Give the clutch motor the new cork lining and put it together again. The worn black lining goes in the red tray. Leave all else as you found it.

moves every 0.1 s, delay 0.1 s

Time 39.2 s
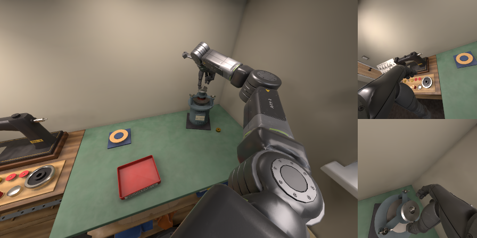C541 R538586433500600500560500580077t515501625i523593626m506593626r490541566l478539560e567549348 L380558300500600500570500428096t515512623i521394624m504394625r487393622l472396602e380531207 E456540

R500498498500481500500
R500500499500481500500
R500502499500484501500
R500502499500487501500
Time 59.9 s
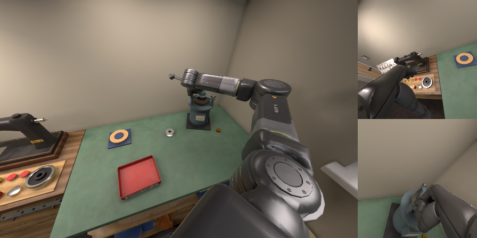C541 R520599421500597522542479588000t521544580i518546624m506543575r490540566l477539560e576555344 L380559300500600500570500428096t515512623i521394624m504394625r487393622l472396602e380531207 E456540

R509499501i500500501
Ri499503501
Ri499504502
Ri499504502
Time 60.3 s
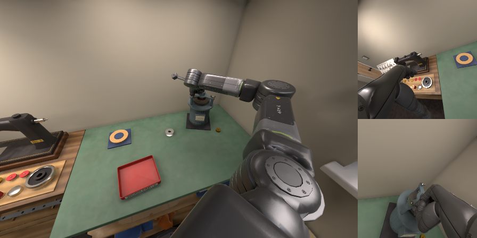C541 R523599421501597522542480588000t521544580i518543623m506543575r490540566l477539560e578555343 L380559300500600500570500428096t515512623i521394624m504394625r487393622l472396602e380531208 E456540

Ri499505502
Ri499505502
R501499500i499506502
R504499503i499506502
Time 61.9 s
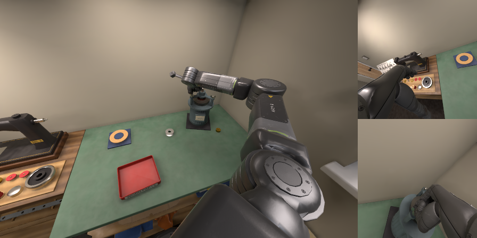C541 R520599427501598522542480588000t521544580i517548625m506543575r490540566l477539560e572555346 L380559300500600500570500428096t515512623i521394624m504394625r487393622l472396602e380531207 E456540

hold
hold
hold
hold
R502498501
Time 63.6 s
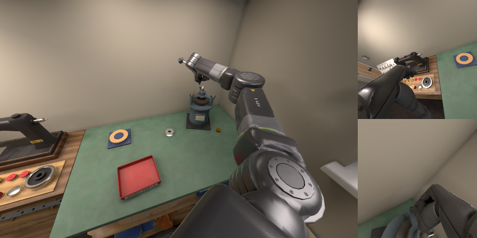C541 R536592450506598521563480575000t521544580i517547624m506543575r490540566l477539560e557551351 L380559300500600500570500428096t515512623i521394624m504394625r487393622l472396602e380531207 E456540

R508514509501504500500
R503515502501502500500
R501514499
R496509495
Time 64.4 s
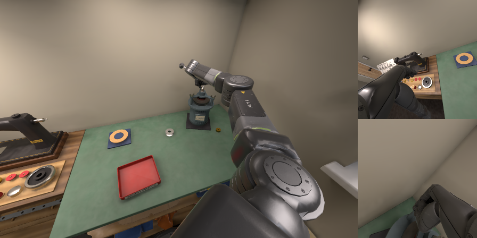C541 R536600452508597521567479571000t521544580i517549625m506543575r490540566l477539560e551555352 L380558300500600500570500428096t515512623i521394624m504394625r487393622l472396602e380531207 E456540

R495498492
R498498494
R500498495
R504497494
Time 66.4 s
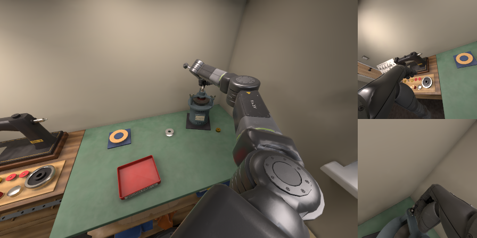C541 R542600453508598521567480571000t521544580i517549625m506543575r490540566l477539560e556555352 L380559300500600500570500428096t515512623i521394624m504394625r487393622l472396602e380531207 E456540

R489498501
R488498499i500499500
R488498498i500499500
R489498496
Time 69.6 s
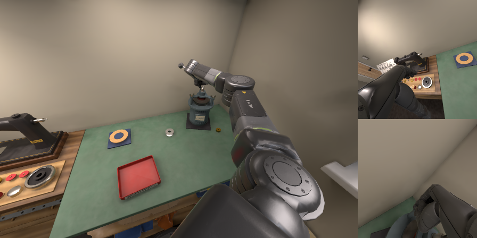C541 R536600451508597521567479571000t521544580i516552626m506543575r490540566l477539560e552555352 L380559300500600500570500428096t515512623i521394624m504394625r487393622l472396602e380531207 E456540

Ri500496499
Ri500497499
Ri501495498
Ri500497499
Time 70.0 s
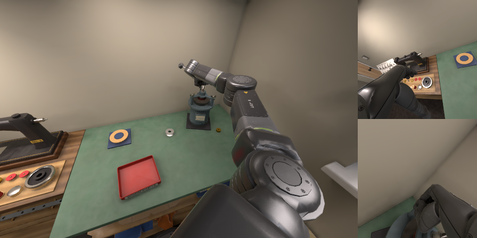C541 R536600451507597521567479571000t521544580i517551625m506543575r490540566l477539560e553555352 L380559300500600500570500428096t515512623i521394624m504394625r487393622l472396602e380531207 E456540

hold
hold
R503498493i500498499
R504498490i500497499
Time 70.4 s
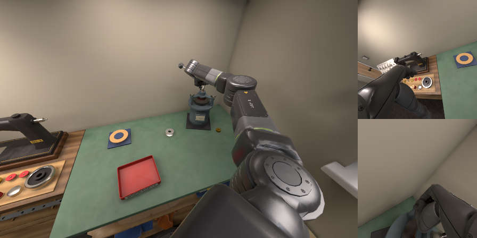C541 R536600451507597521567479572000t521544580i517551625m506543575r490540566l477539560e553555352 L380559300500600500570500428096t515512623i521394624m504394625r487393622l472396602e380531207 E456540

R508498489
R512498490
R514498492i500496499
R514498495i500497499
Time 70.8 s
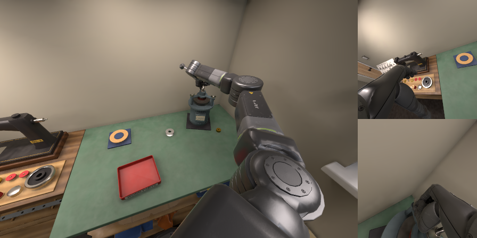C541 R538599448507597521567479572000t521544580i518545624m506543575r490540566l477539560e558554351 L381559300500600500570500428096t515512623i521394624m504394625r487393622l472396602e380531207 E456540

R513499498i500499500
R512499500
R511499502
R510499504i499503501
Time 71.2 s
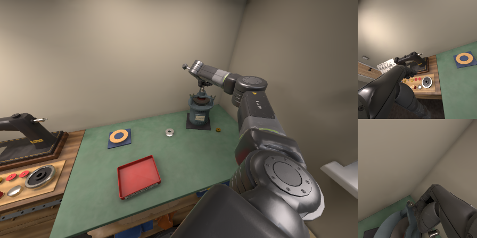C541 R542599448507597521567479572000t521544580i518543623m506543575r490540566l477539560e561555350 L380559300500600500570500428096t515512623i521394624m504394625r487393622l472396602e380531207 E456540

R507499506i499504501
R503498507i499505502
R498498507
R496498506i499502501
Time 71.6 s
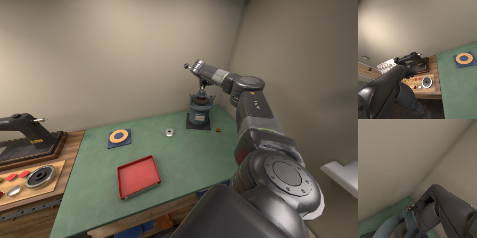C541 R544599451507597521567480571000t521544580i518545624m506543575r490540566l477539560e559555351 L380558300500600500570500428096t515512623i521394624m504394625r487393622l472396602e380531208 E456540

R493498505i499503501
R491498504i499503501
R489498503i499504501
R488498501
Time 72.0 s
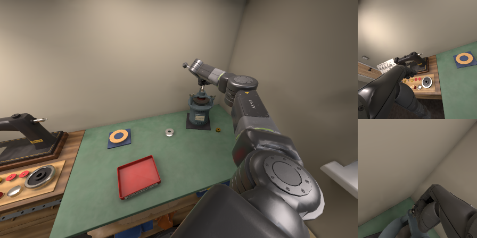C541 R541599453508597521567479571000t521544580i517549625m506543575r490540566l477539560e554555352 L380558300500600500570500428096t515512623i521394624m504394625r487393622l472396602e379531208 E456540

R487498499
R487498497
R489498494
R491498492
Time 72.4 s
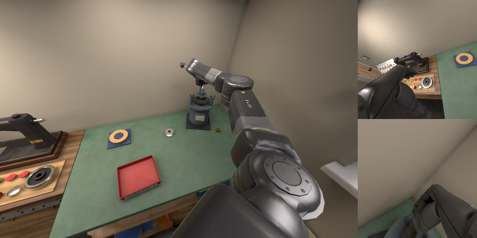C541 R537599453508597521567479571000t521544580i517551625m506543575r490540566l477539560e551555352 L380559300500600500570500428096t515512623i521394624m504394625r487393622l472396602e379531207 E456540

R495498490i500499500
R497498489
R502498489i500499500
R504498490
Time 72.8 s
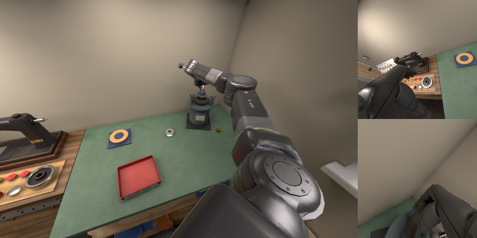C541 R536599450508597521567479571000t521544580i517549625m506543575r490540566l477539560e554555352 L380559300500600500570500428096t515512623i521394624m504394625r487393622l472396602e380531207 E456540

R507499492
R508499493
R510498494
R511498495
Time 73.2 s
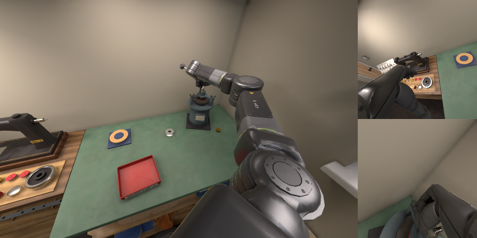C541 R538599448507597521567479571000t521544580i518546624m506543575r490540566l477539560e558555351 L380558300500600500570500428096t515512623i521394624m504394625r487393622l472396602e380531207 E456540

R510498498
R509498499
R505498500
R502498499
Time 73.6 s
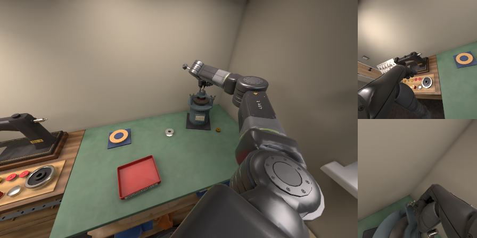C541 R542599447508597521567479571000t521544580i517548624m506543575r490540566l477539560e561555350 L380558300500600500570500428096t515512623i521394624m504394625r487393622l472396602e380531207 E456540

hold
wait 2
R498498497
R496497495
R496488496
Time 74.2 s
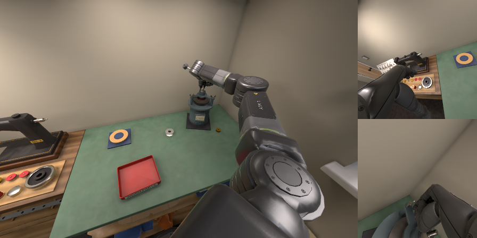C541 R542599447508597521567479571000t521544580i517548624m506543575r490540566l477539560e562555350 L380559300500600500570500428096t515512623i521394624m504394625r487393622l472396602e380531207 E456540

R499479496500501500500
R501474494500505500500
R504476488500510500500
R508483479500515500500
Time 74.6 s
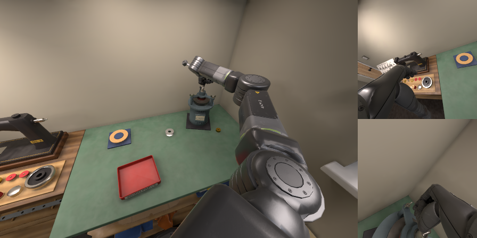C541 R541593446508597521569479570000t521544580i517548624m506543575r490540566l477539560e562553350 L380559300500600500570500428096t515512623i521394624m504394625r487393622l472396602e380531207 E456540

R513491470500519500500
R516499466500520500500
R516504465500520500500
R515509467500519499500
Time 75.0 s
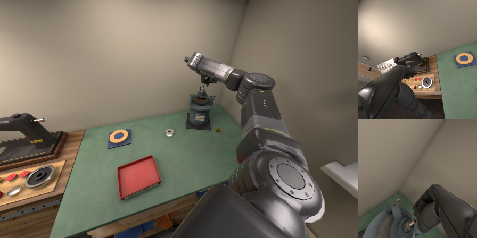C541 R546589436512597519583480552000t521544580i517548624m506543575r490540566l477539560e565552349 L380559300500600500570500428096t515512623i521394624m504394625r487393622l472396602e380531207 E456540

R513513471500518499500
R509515480499513500500e503502500
R504516489499508500500e499501501
R501515495499504500500
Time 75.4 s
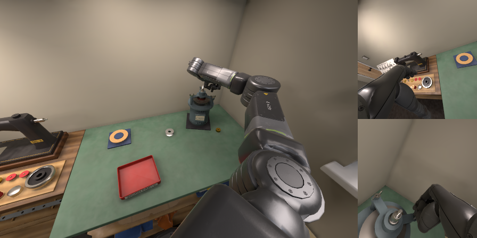C541 R551594426517597516593479531000t521544580i517548624m506543575r490540566l477539560e568553347 L380559300500600500570500428096t515512623i521394624m504394625r487393622l472396602e379531207 E456540

R500514497
R497508496
R494503493
R492499493
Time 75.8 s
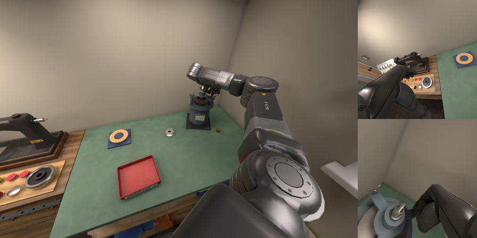C541 R551600424517597514594479528000t521544580i517548624m506543575r490540566l477539560e568554348 L380558300500600500570500428096t515512623i521394624m504394625r487393622l472396602e380531207 E456540

R493498493
R494498494
R496498494
R499498494
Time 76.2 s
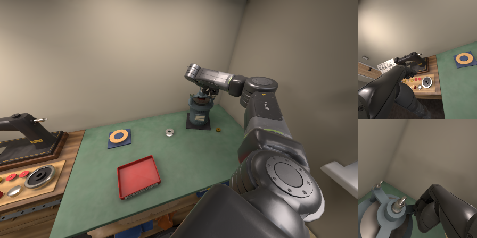C541 R549600422517597514594479528000t521544580i517550625m506543575r490540566l477539560e567554348 L380558300500600500570500428096t515512623i521394624m504394625r487393622l472396602e380531207 E456540

R502498493i500497499
R505498491
R507498490
R508498490
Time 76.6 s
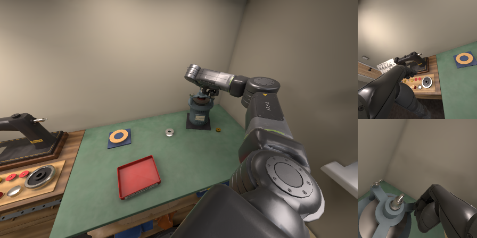C541 R549600420517597514594479528000t521544580i517548625m506543575r490540566l477539560e569554347 L380558300500600500570500428096t515512623i521394624m504394625r487393622l472396602e380531207 E456540

R509498490
R510498492
R512498494i499503501
R512498497i499504501
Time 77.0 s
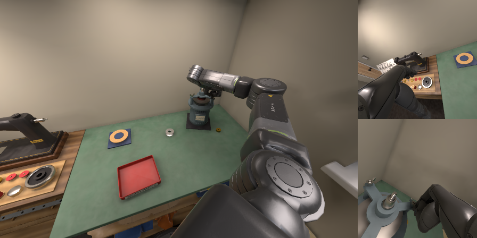C541 R552600418517597514594479529000t521544580i518544623m506543575r490540566l477539560e573554345 L380558300500600500570500428096t515512623i521394624m504394625r487393622l472396602e380531207 E456540

R511499499i499505502
R509499502i499507502
R507499504
R505499506i499506502
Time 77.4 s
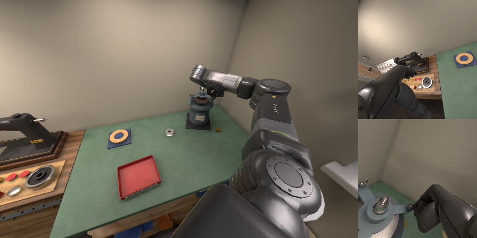C541 R555600418517597514594479528000t521544580i518546623m506543575r490540566l477539560e575554344 L380558300500600500570500428096t515512623i521394624m504394625r487393622l472396602e380531208 E456540

R502498507i499507502
R499498508i499507502
R496498508
R493498508i500497499
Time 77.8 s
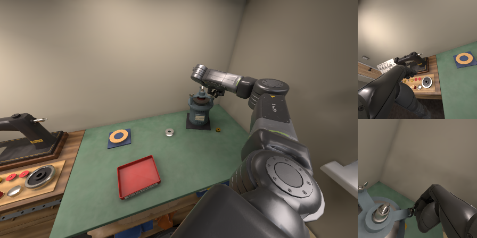C541 R556600421517597514594479528000t521544580i516553626m506543575r490540566l477539560e574554345 L380558300500600500570500428096t515512623i521394624m504394625r487393622l472396602e379531208 E456540

R491498506i501494498
R490498504i501493498
R491498502i501495499
R492498500
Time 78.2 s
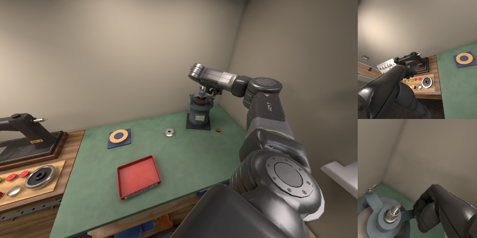C541 R553600424517597514594479528000t521544580i517551625m506543575r490540566l477539560e570554347 L380559300500600500570500428096t515512623i521394624m504394625r487393622l472396602e380531207 E456540

R492498498
R493498496
R494498494
R496499492
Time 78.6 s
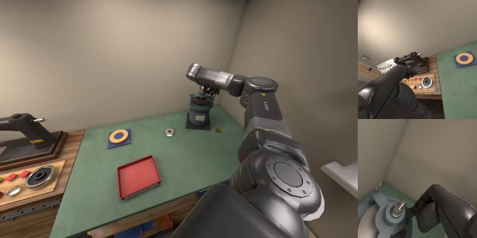C541 R550600424517597514594479528000t521544580i517548625m506543575r490540566l477539560e567554348 L380558300500600500570500428096t515512623i521394624m504394625r487393622l472396602e380531207 E456540

R499499490
R502498490
R504498489
R506498489
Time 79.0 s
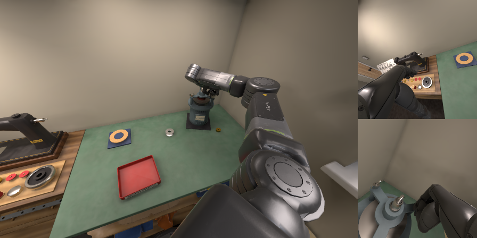C541 R549600421517597514594479528000t521544580i518547624m506543575r490540566l477539560e569554347 L380559300500600500570500428096t515512623i521394624m504394625r487393622l472396602e380531207 E456540

R509498488
R511498490i499502501
R512498493
R511499496i499505502
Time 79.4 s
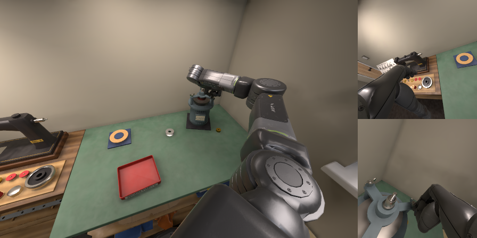C541 R552600418517597515594479529000t521544580i518544623m506543575r490540566l477539560e573554345 L380558300500600500570500428096t515512623i521394624m504394625r487393622l472396602e380531207 E456540

R511499499
R510499501i499505502
R508499503i498506502
R506499506i498506502
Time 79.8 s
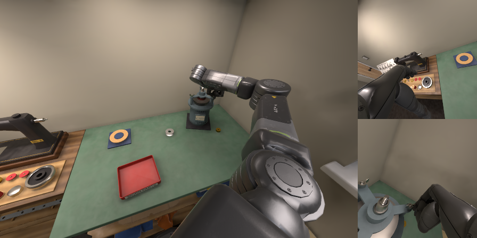C541 R555600417517597514594479528000t521544580i518546624m506543575r490540566l477539560e576555344 L380558300500600500570500428096t515512623i521394624m504394625r487393622l472396602e380531208 E456540

R503498507
R499498508
R496498508
R493498507
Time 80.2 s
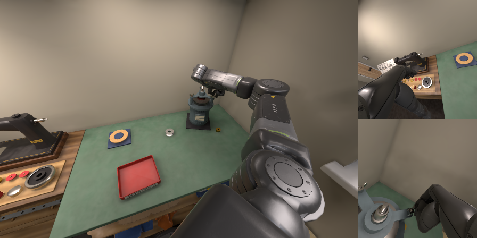C541 R556600420517597514594479528000t521544580i516552626m506543575r490540566l477539560e574555345 L380558300500600500570500428096t515512623i521394624m504394625r487393622l472396602e379531208 E456540

R491498506i500499500
R490498505
R490498503i501495499
R491498501
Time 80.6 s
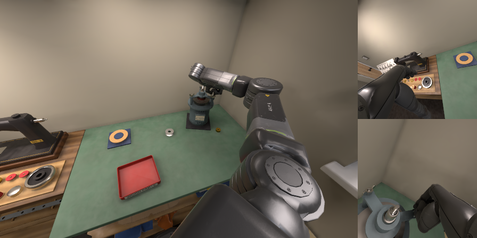C541 R554600423517597514594479528000t521544580i516552626m506543575r490540566l477539560e570554347 L380558300500600500570500428096t515512623i521394624m504394625r487393622l472396602e379531207 E456540

R492499498
R493499496
R494498494i500499500
R496498493
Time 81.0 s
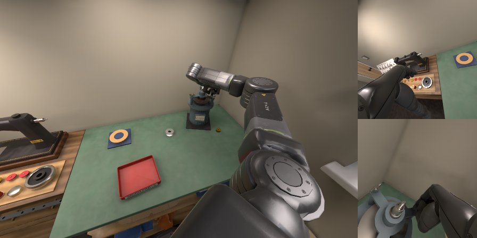C541 R550600424517597514594479528000t521544580i517549625m506543575r490540566l477539560e568555348 L380558300500600500570500428096t515512623i521394624m504394625r487393622l472396602e380531207 E456540

R498498492
R500498493
hold
hold
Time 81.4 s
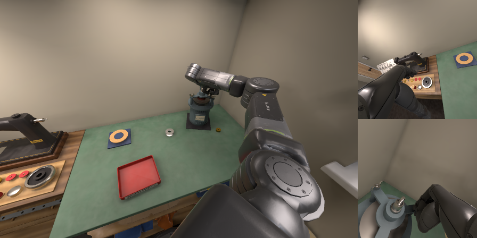C542 R549600422517597515594479529000t521544580i517548625m506543575r490540566l477539560e569554347 L380559300500600500570500428096t515512623i521394624m504394625r487393622l472396602e380531207 E456540

hold
hold
hold
R502498495
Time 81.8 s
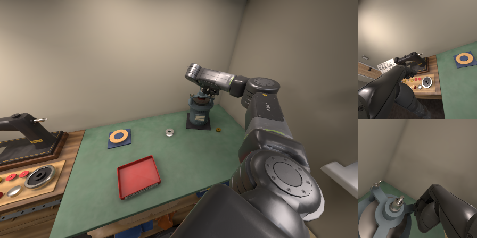C541 R549599421517597514594479529000t521544580i517547624m506543575r490540566l477539560e569554347 L380558300500600500570500428096t515512623i521394624m504394625r487393622l472396602e380531207 E456540

R503499492
R505499490i499502501
R507499489
R510498490i499504501
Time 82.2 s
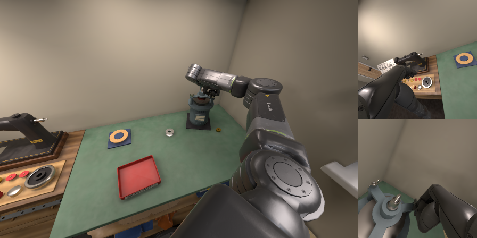C541 R550599419517597515594479529000t521544580i518545623m506543575r490540566l477539560e572555345 L380559300500600500570500428096t515512623i521394624m504394625r487393622l472396602e380531207 E456540

R512498492i499504501
R511498495
R511499498
R509499501
